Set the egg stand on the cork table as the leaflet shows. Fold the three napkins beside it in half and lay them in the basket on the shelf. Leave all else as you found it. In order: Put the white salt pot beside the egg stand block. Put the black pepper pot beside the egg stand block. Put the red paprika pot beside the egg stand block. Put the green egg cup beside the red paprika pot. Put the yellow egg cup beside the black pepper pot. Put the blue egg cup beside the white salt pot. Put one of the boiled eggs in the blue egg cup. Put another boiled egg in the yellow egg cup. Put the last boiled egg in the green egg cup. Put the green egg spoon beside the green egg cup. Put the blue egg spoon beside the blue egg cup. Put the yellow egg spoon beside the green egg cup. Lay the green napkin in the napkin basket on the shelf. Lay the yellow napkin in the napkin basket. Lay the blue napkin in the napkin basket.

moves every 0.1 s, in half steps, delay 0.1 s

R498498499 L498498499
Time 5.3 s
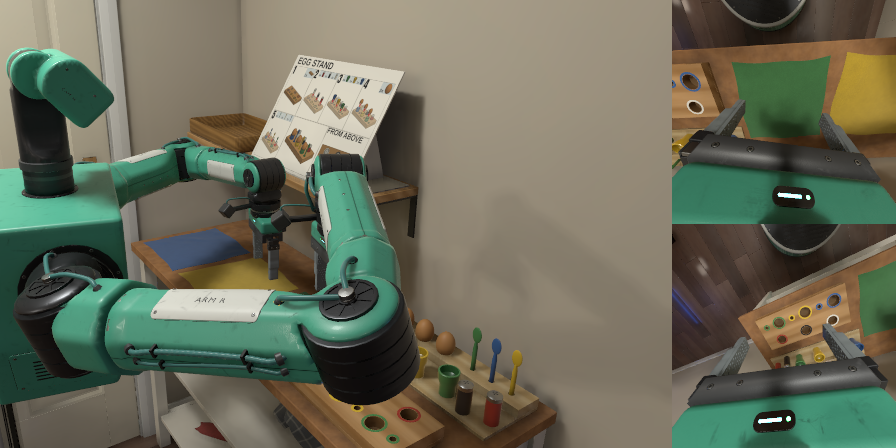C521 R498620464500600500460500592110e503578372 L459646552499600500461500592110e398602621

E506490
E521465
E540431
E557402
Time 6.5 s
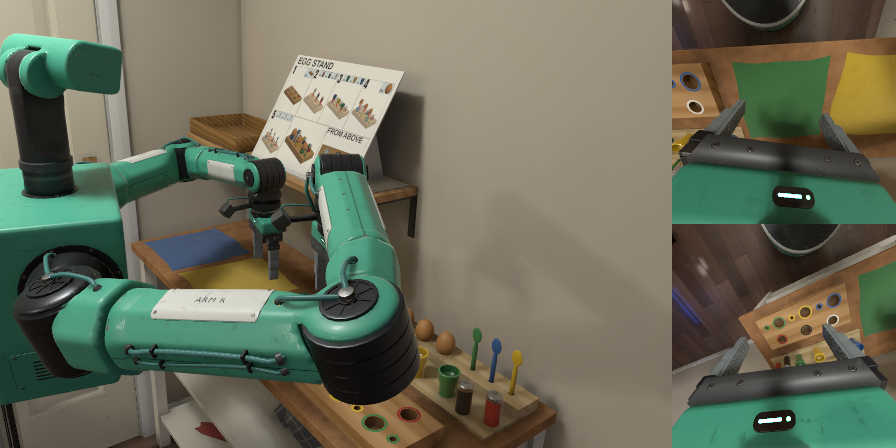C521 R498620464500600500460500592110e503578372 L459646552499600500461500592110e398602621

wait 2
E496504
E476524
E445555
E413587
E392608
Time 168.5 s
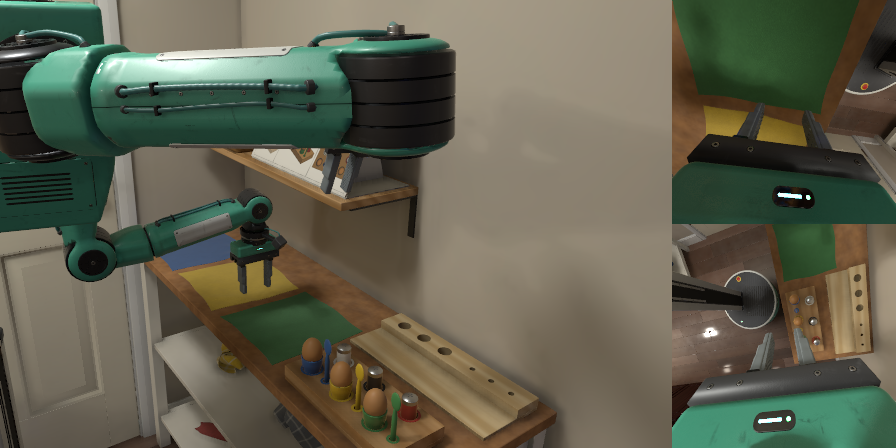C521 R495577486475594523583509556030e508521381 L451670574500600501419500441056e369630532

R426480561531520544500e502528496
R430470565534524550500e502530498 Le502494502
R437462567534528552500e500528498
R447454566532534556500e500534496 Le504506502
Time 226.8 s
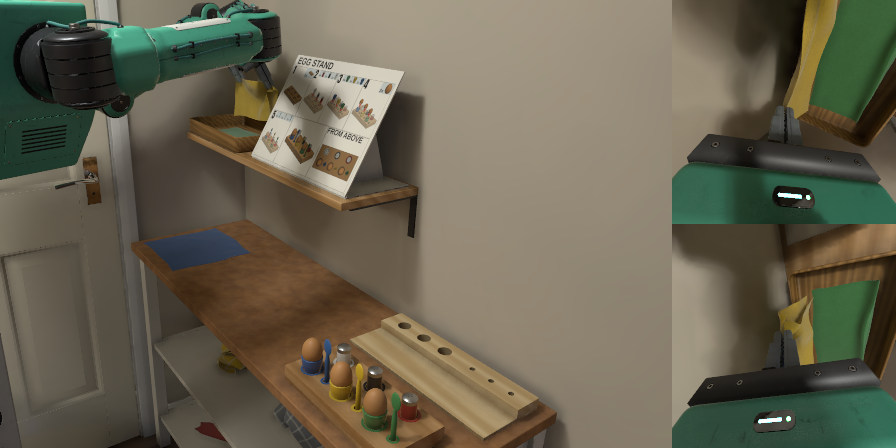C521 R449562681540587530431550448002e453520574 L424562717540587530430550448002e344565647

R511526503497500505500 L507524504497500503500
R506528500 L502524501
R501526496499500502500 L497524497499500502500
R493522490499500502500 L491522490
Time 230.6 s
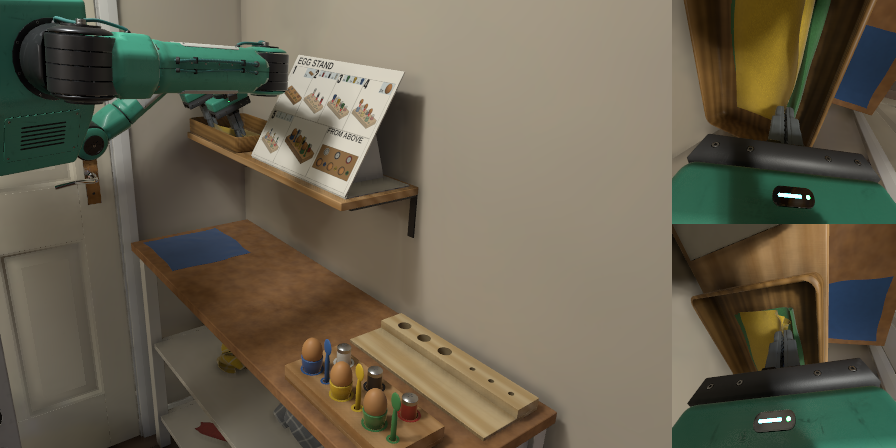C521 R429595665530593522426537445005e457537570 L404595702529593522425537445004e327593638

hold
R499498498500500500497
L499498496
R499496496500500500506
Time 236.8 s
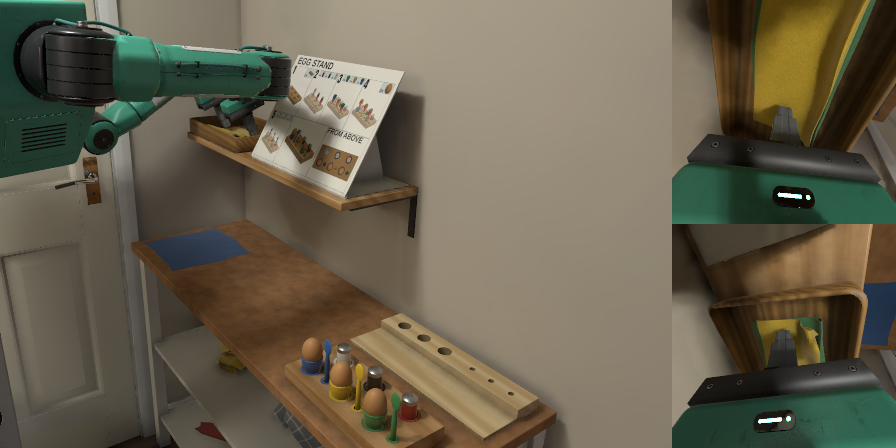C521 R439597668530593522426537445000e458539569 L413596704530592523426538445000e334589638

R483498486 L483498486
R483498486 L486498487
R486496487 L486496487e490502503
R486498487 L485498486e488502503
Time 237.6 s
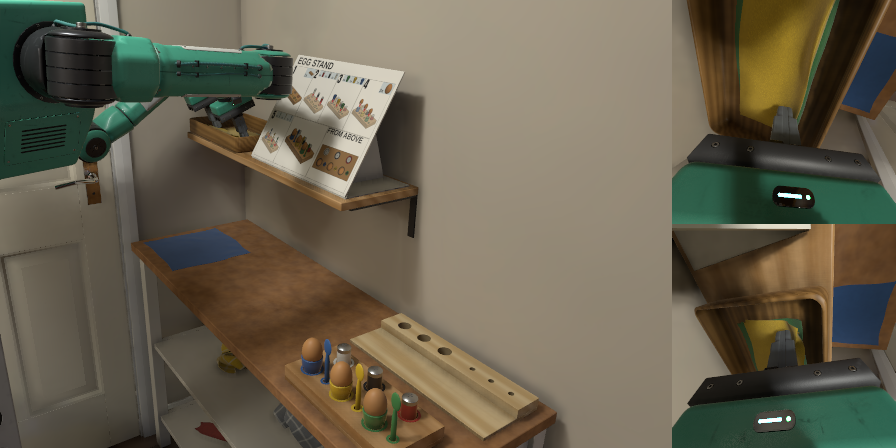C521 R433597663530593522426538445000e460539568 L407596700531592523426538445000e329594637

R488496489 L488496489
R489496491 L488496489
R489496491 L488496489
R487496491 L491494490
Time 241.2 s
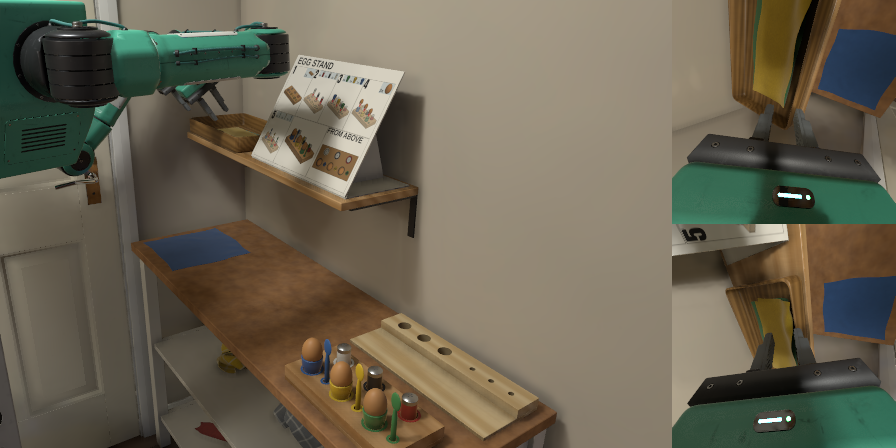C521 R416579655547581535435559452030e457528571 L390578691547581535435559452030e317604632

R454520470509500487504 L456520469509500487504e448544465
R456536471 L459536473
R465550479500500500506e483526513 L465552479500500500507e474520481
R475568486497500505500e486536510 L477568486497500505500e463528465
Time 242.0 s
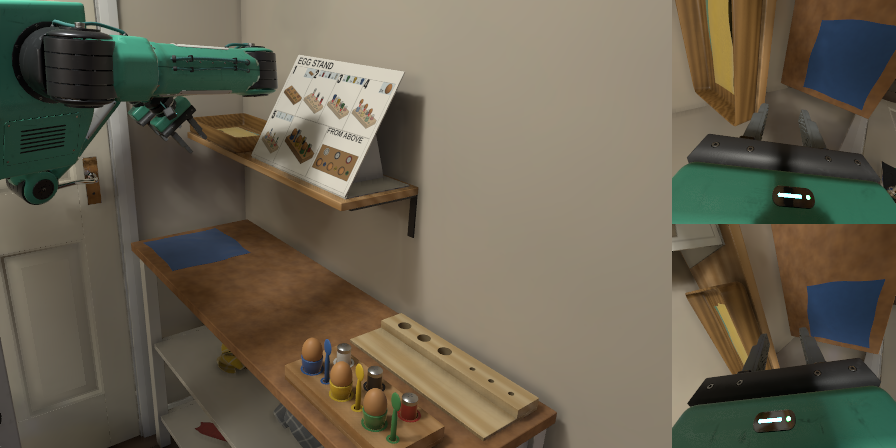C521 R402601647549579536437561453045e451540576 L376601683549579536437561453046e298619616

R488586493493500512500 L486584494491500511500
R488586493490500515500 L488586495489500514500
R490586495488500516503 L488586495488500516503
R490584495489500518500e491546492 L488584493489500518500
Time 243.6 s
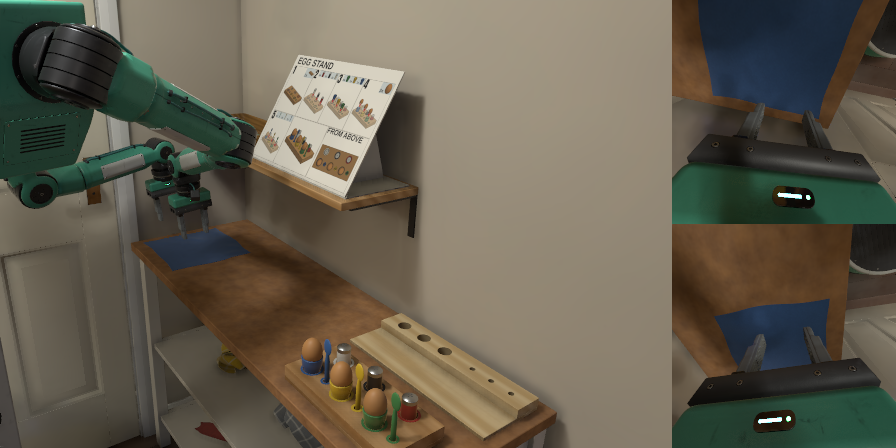C521 R397667647507600504420508440056e438578570 L371667684507600505420508441057e302619614

R514536506494500508500 L512532507494500508500
R515528508 L515528508
R515526508 L517524510
R520524511 L518522511
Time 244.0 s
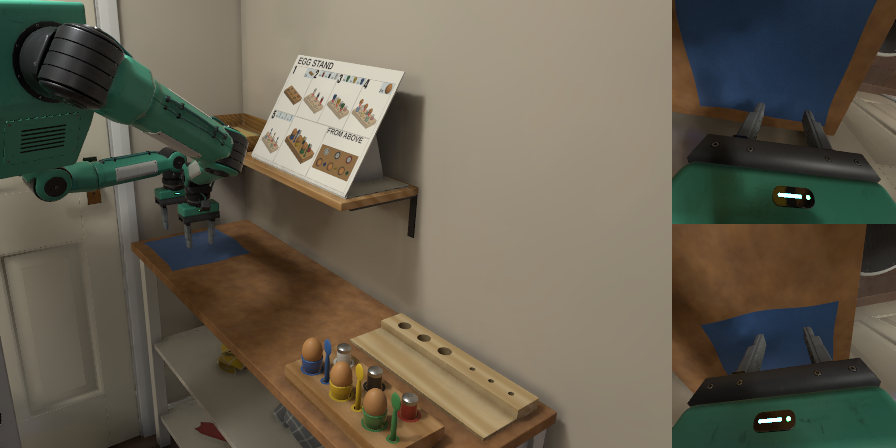C521 R399675649500600500420500440056e433582570 L374675686500600500420500440057e309616618

R518522511 L518520511
R517518508 L515518508
R512514505 L512512507
R506506500 L507506502
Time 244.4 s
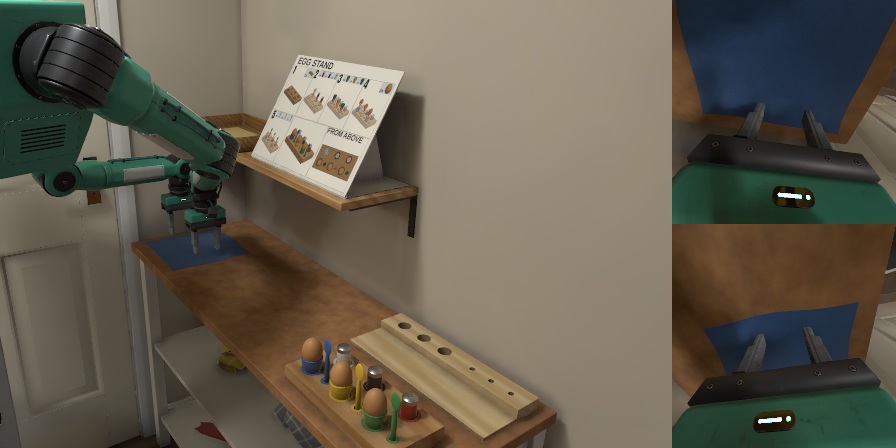C521 R403681652500600500420500440056e428584572 L378680689500600500420500440057e314613621

hold
R501496498 L499496498
hold
hold
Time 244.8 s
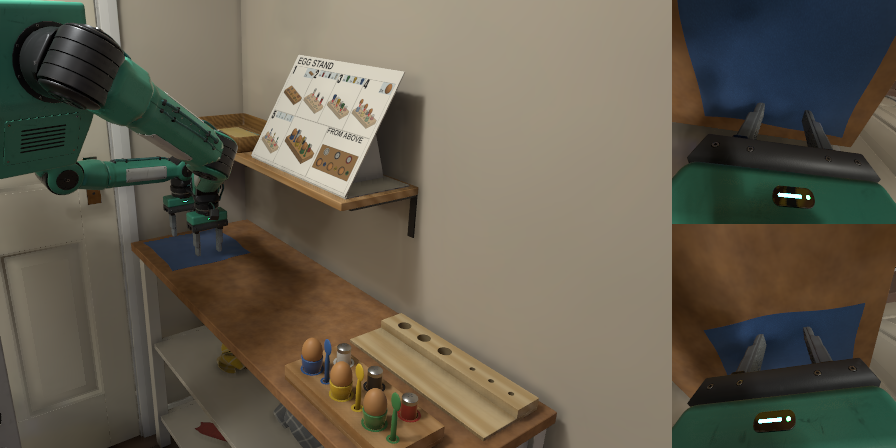C521 R404682653500600500420500440056e427585572 L379682689501600500420500440057e315612621

hold
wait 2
R501498498
hold
hold
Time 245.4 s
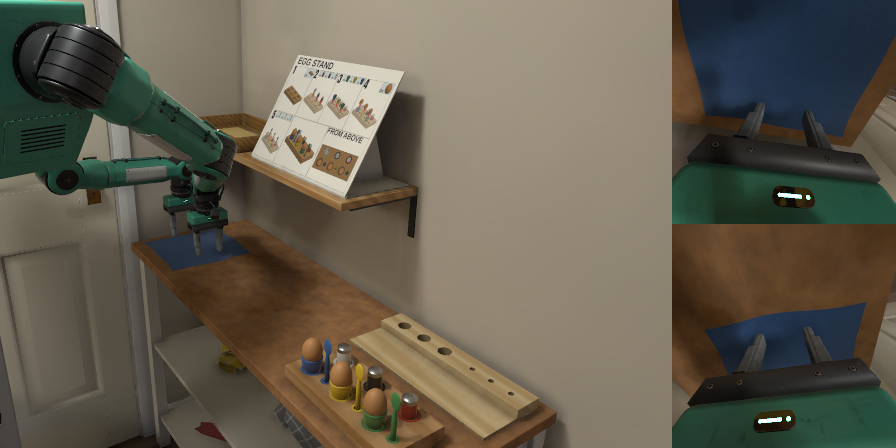C521 R404682653500600500420500440056e427585572 L379681689501600500420500440057e315612621

R499504498501502502500 L501504502
R498510501 L500510508501500502500
R499512502500502500500 L500512508
R497510503 L501510504500502500500
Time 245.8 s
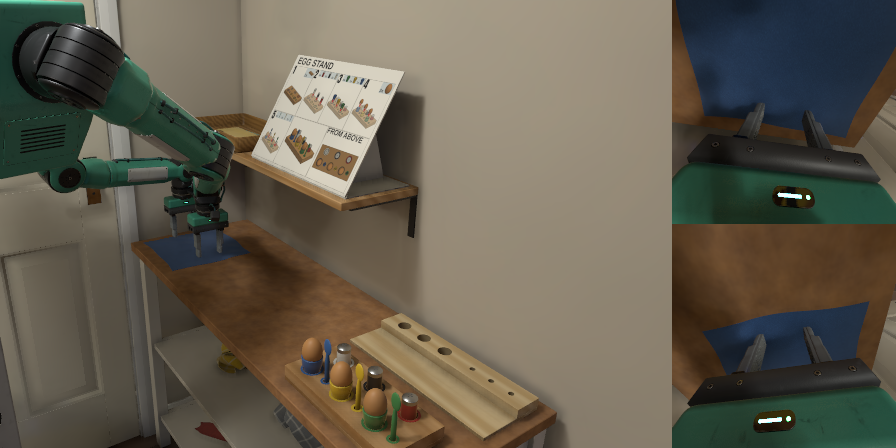C521 R404683654500600500419500441056e425585572 L379683691500600500420500440057e316611622

R498508499 L500508500
R499506496 L499504498
R501504496 L501504498
R501504496 L501504498
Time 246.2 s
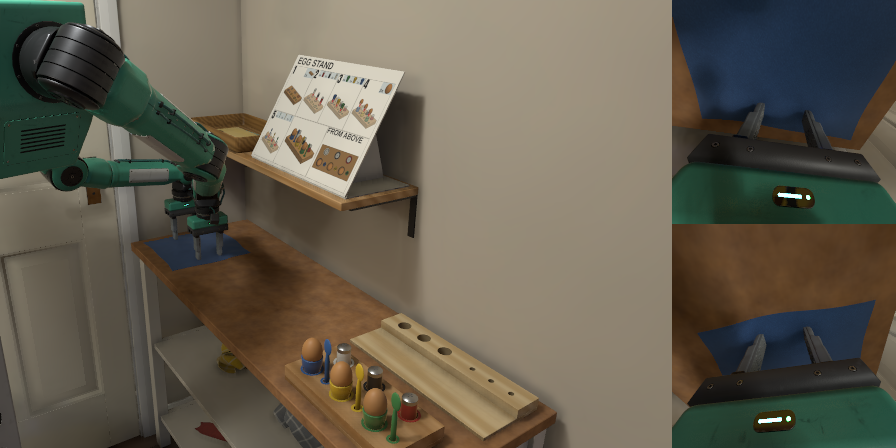C521 R404686654500600500419500441056e421586573 L379686691500600500419500441057e318610623

R501506498 L499506498
R501506498 L499504498
R499504496 L499502496
L499502496501500502497
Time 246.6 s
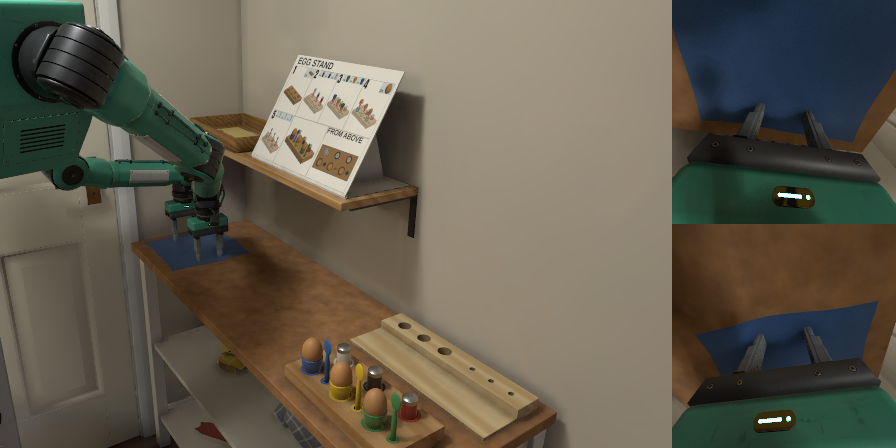C521 R404687654500600500419500441056e419587574 L379687692500600500419500441057e318610624

L499502496501500502496
hold
L499502496498500501503
hold
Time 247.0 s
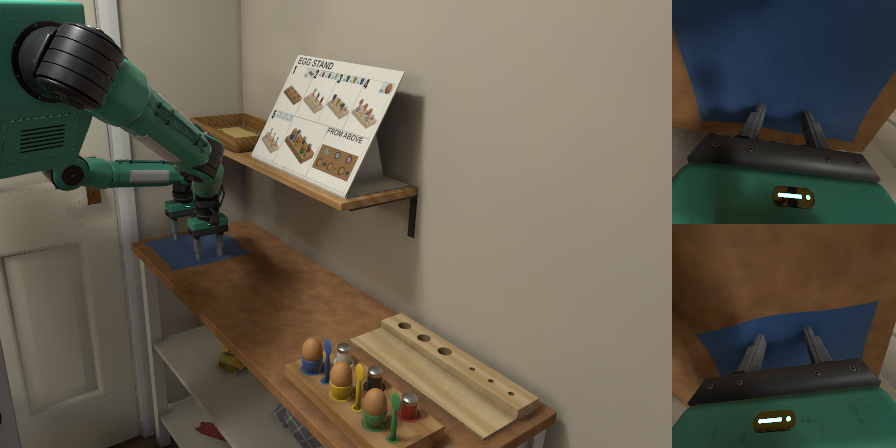C521 R404687654500600500419500441056e419587574 L379687692500600501419500441053e318610624

hold
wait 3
R499502496501500502493 L499502498500500500493
R499502496501500502490 L499502498500500500490
R499502496501500502490
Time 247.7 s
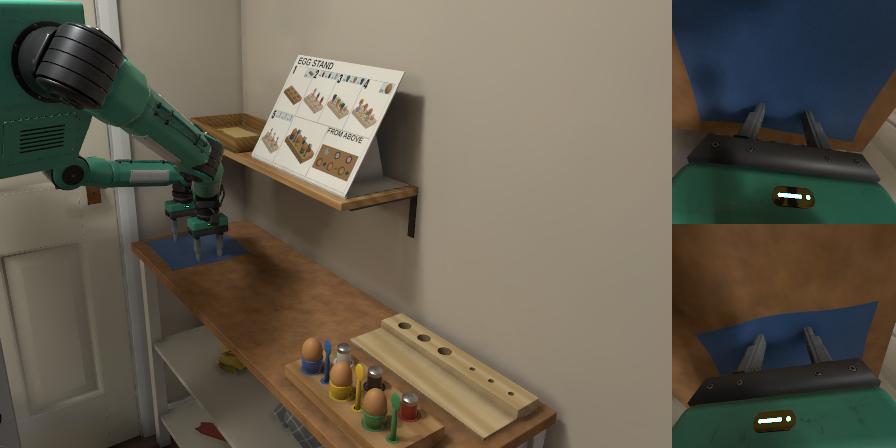C521 R404687654500600500419500441054e419587574 L379687692500600500419500441051e318610624

L499502496501500502497
R498502494500500500497
hold
hold
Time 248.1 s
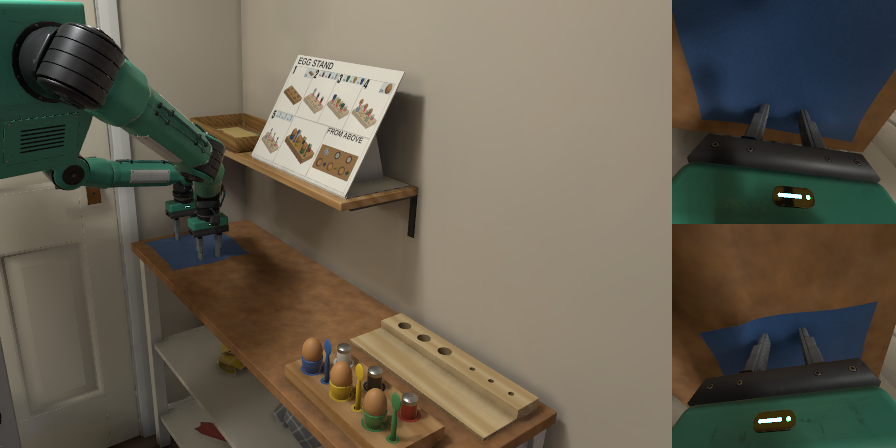C521 R404687655500600500419500441043e419587573 L379687692500600501419500441044e319610624

R499502496501500502494 L496502495498500501493
hold
hold
R498502494500500500493 L497502497500500500493
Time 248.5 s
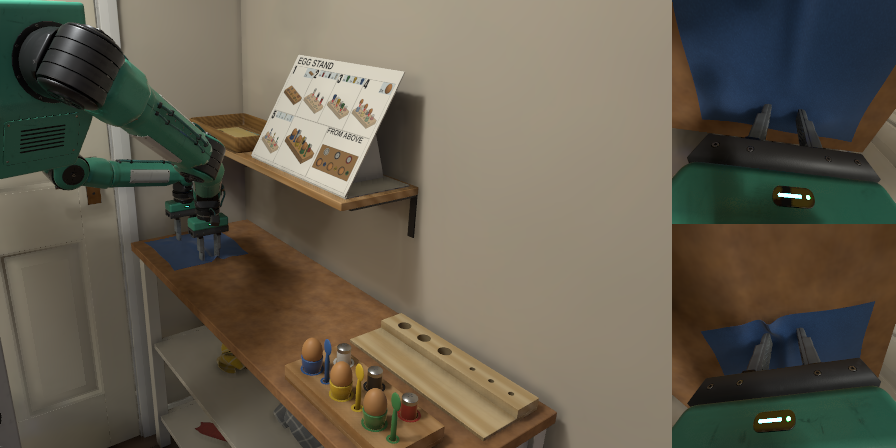C521 R404687655500600500419500441037e419587573 L379687692500600500419500441037e319610624

hold
hold
R499502496499500502493 L499502496501500502493
hold
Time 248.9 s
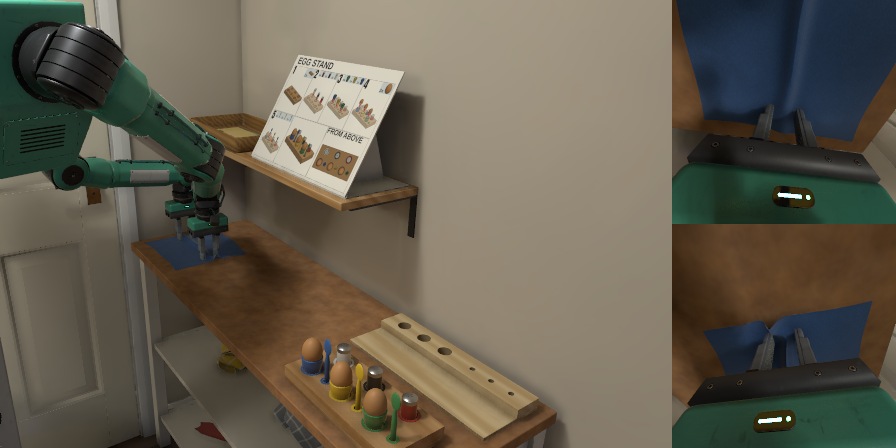C521 R404687655500600500419500441031e419587573 L379687692500600500419500441031e318610624

hold
R498502494500500500494 L499502496498500501494
hold
L496502495
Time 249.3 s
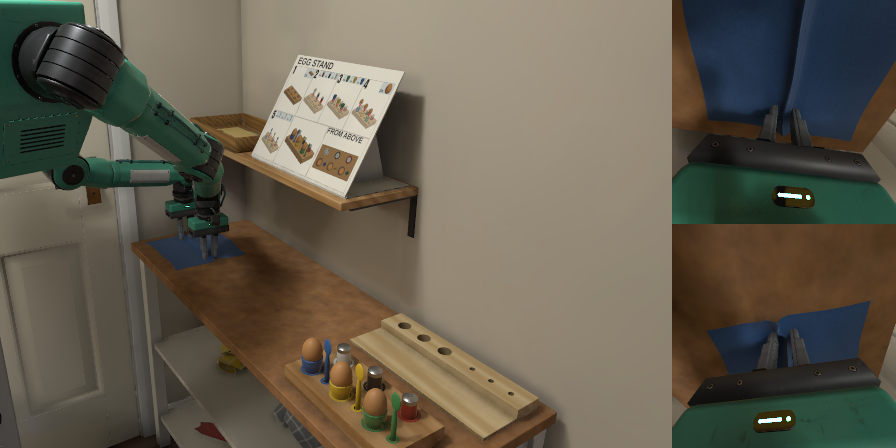C521 R404687655500600500419500441019e419587574 L379687692500600500419500441019e319610624

R498502494501500502492 L496502495500500500493
hold
hold
R498502494500502500496 L497502497501500502496
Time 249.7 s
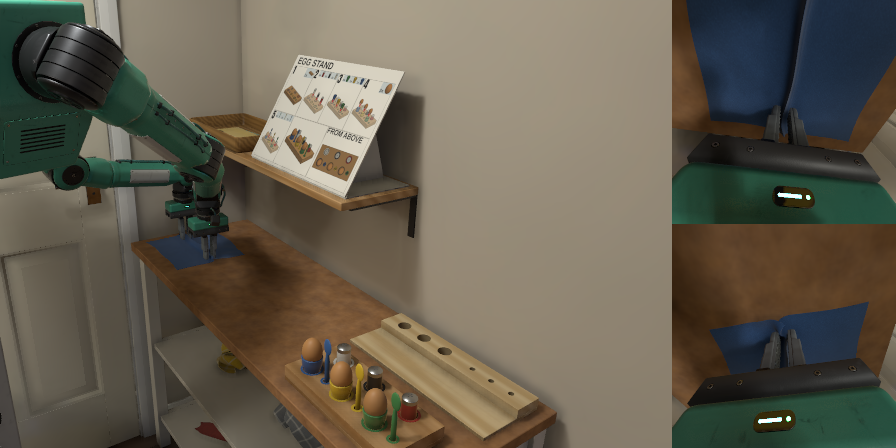C521 R404687655500600500419500441012e419587574 L379687692500600500419500441012e318610624

R498502494500502500496
hold
R498502494500500500495 L499502496498500501495
hold
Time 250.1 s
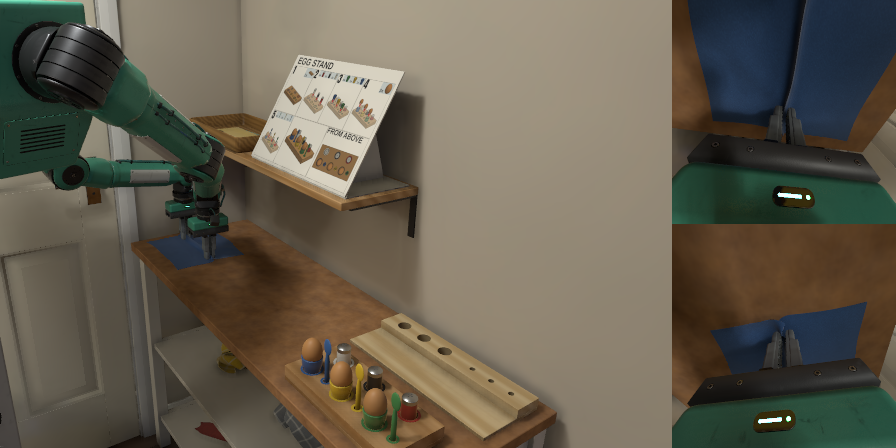C521 R404687655500600500419500441007e419587574 L379687692500600501419500441007e319610624

hold
hold
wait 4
R498492494 L496492495502500499500
R496482493500500500500e519490501 L494482493501500498500
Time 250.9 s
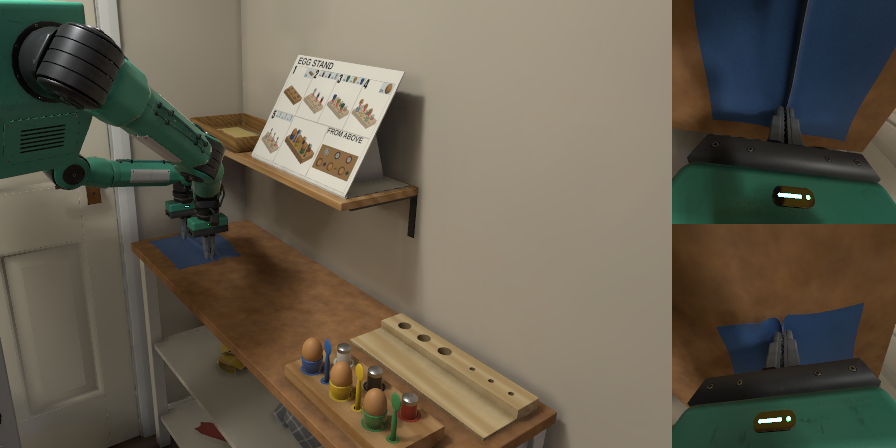C521 R404687654500600500419500441002e419587573 L379687692500600500419500441002e319609624

R498474492501500498500 L494474493503498497500
R496470493501498498500 L496470493503498497500
R496470493501498498500 L493472492501500498500e484504501
R496470493503500497500 L494472493503500497500e482504501
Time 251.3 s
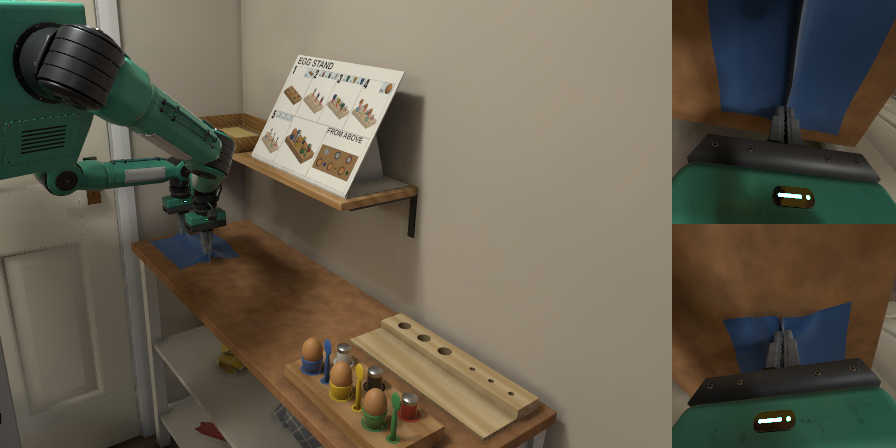C521 R403681654502600501420502441002e426584573 L378681691502600502420503440002e315613621

R495466491505500494500 L493468492505500494500
R495460491506500492500 L495460491506500492500
R493456490506500492500 L493456492506500492500
R491456490506500492500 L493456492506500492500
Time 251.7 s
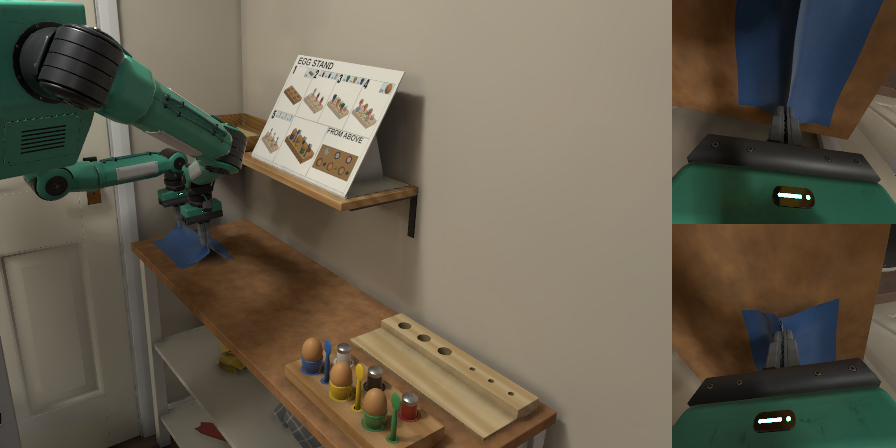C521 R402674652507600505420508441002e433581571 L377674689507600505420509441002e309616619

R493456492506500492500 L493456490506500492500
R493456492506500492500e520474505 L493456490506500492500
R495456489506500492500e518472505 L493456490506500492500
R495456489506500492500 L493456492506500492500
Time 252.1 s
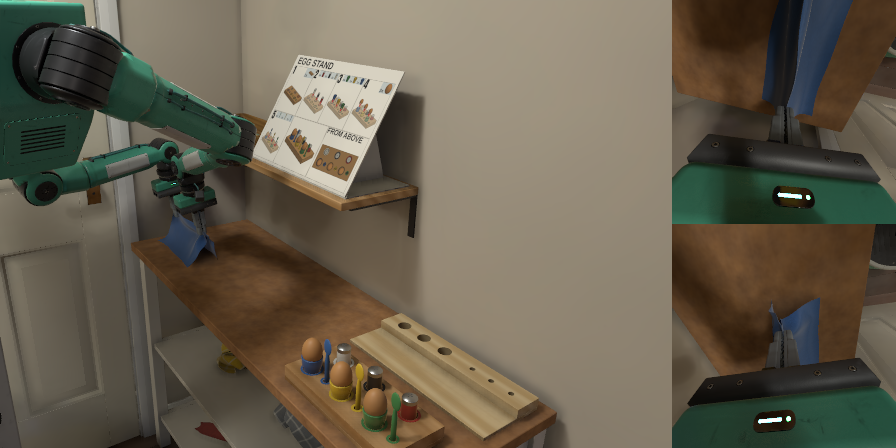C521 R400664651513599510421516442002e439576571 L375665688513599510421517441002e303619616

R493454492506500492500 L495456491506500492500
R495454491505500490500 L495454491508500491500
R496452493505500490500 L495454491508500491500
R498448492506500492500 L498450492505498490500
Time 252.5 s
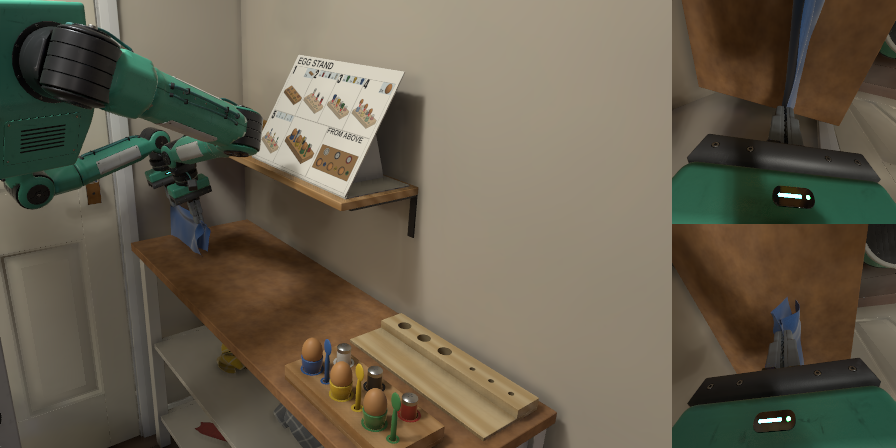C521 R399655649520597515422525442002e443571571 L374655686520597515422525442002e299620613

R500440492507500490500 L500438492507498490500
R500430494509500487500e514458511 L502428491509500489500
R500422494509500487500 L500422494511502486500
R502418493509500487500 L500418494510500485500e492498507
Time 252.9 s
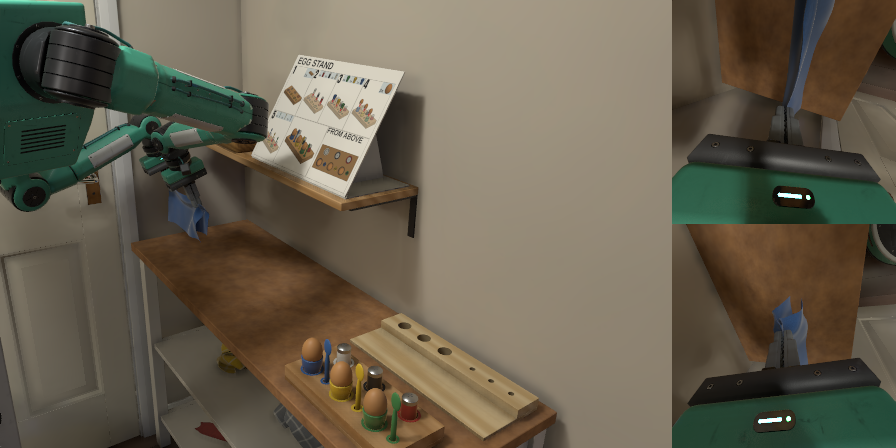C521 R399641648528594521425535444002e446564572 L374641685528594521425535444002e296621612

R502418493510500485500 L502418493511500486500
R502418493510500485500 L504418493511500486500
R503416495511500486500 L504416493511500486500
R505416494511500486500e507448508 L505416494511500486500
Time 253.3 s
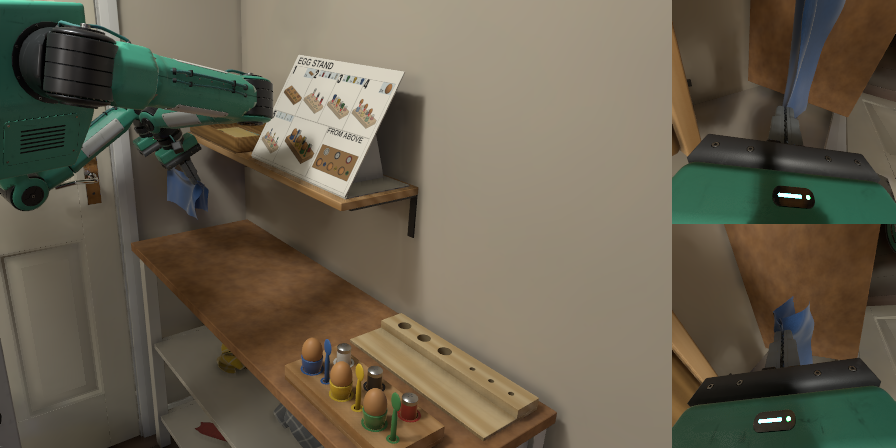C521 R400623648537588528429547447002e449554574 L374623684538588528429547447002e295621612

R504418493508500485500 L505418494511500486500
R502416493508500485500 L502416493511500486500
R503416495511500486500 L502414493511500486500
R505416494511500486500 L507414494511500486500
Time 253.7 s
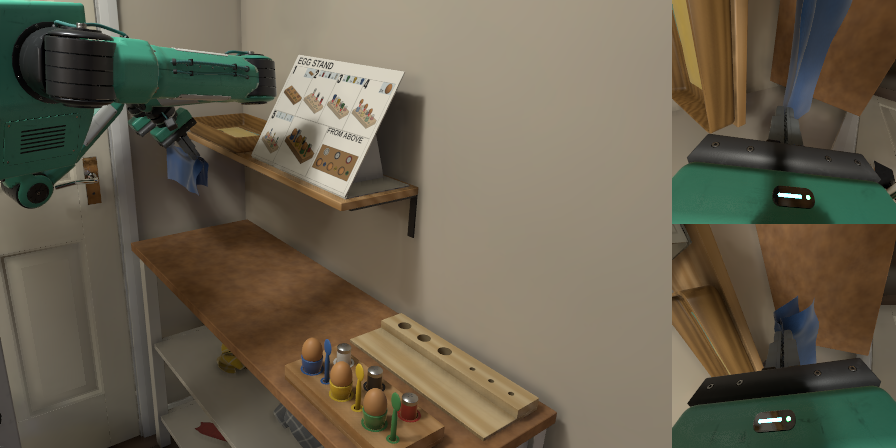C521 R400605647546582535435558451002e450543575 L374605683546581535435558451002e297620614

R507412494509500487500e501446504 L508412493509500487500e519484528
R507408496509500487500e501442504 L507408496509500487500
R510408497509502489500e500444500 L508408498509500487500
R512410499509502489500 L515410500509500489500
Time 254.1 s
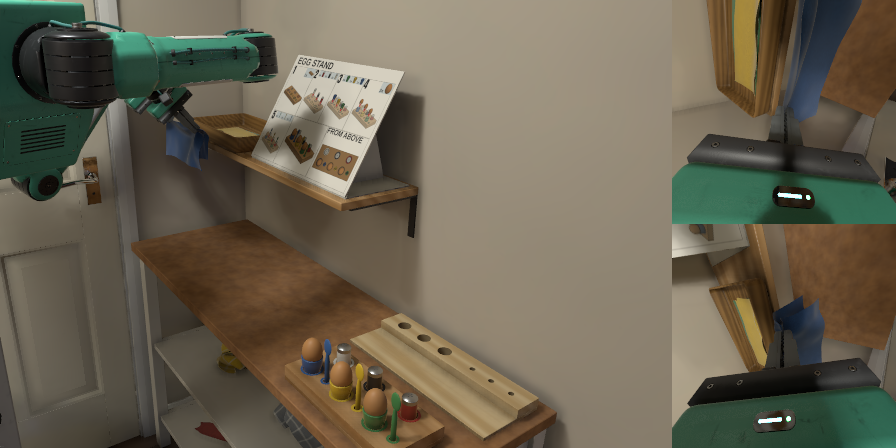C521 R402585646554574540441567456002e451531576 L376585683554574541441568456002e301617620

R525412507507500490500 L525412507508500491500
R539422518 L536422517505500494500
R550436529500500500500 L550436529500500500500
R559450537497500505500 L559450537497500505500
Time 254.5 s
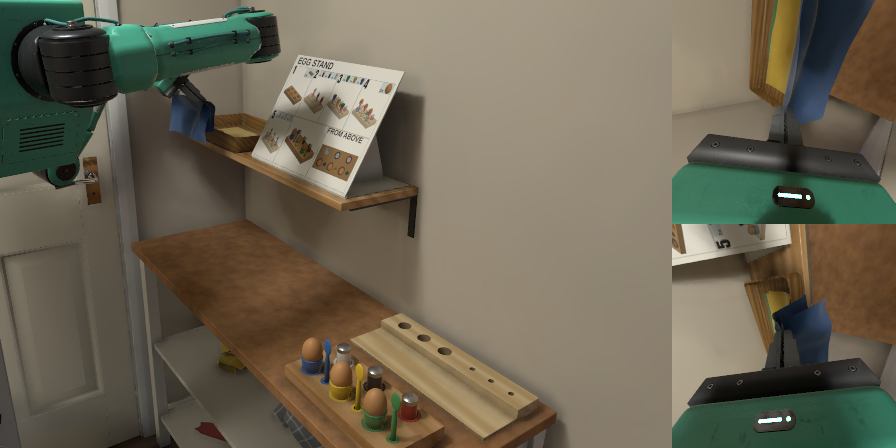C521 R408567650558569543444572458002e452520574 L382568686558569544445573459002e310609628

R562460540496500507500 L560458541496500507500
R561468538496500507500 L557466539495500506500
R554476536497500505500e509492489 L552476535495500506500
R546484530497500505500e506494492 L546484530495500506500
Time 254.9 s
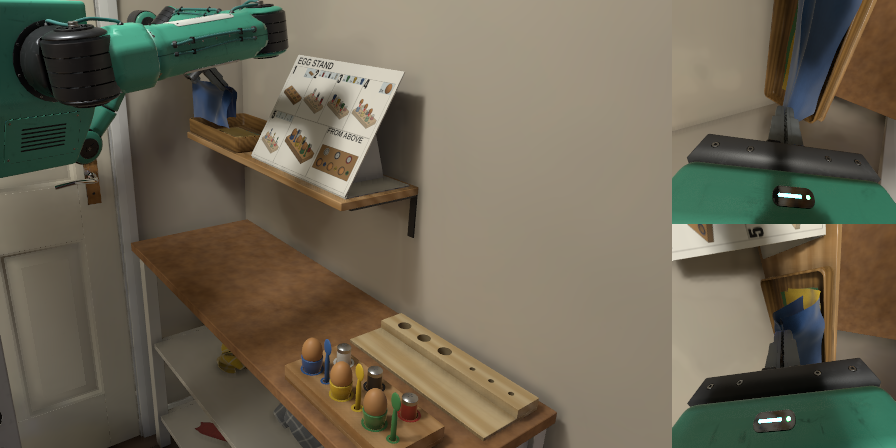C521 R421560659554574540440567456002e456517570 L395560696554573541441568456002e323596638

R543490527496498507500e507502494 L541490527495500506500
R541496527496498507500 L541494526496500507500
R541502527496500507500 L539500526496500507500
R541502526496500507500 L539502528496500507500
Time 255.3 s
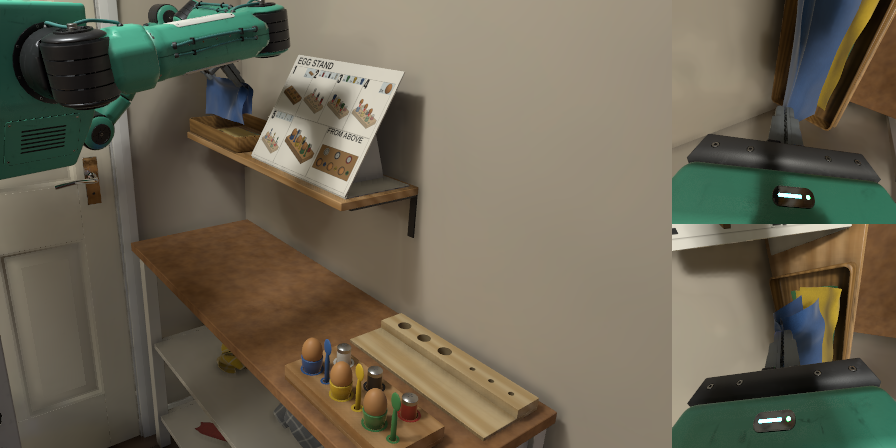C521 R431559666550578537437562453002e458516569 L405558702550578538438563453002e330587642

R541504526496500507500 L539504528496500507500
R538506524496500507500 L536504525495500506500
R522504512 L520502513497500503500
L504498501
